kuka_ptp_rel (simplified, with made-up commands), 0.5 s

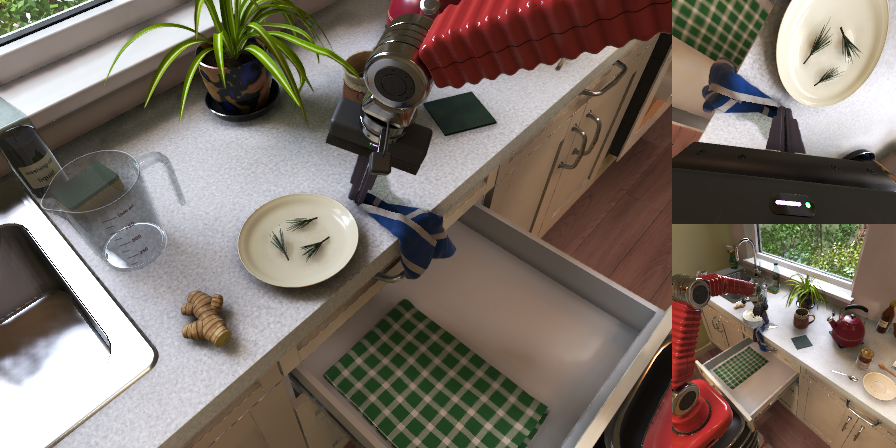R joints -15 27 92 -8 44 -95, 670 150 318, 31 -1 -95, 86 43 27, 1. Camera 292 552 882, 48 -44 -76, -73 -68 -7

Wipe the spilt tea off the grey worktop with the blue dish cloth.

PTP_REL {A1 1.89, A2 1.61, A3 -2.11, A4 -0.20, A5 -1.22, A6 -0.63}
GRIP(0.0)
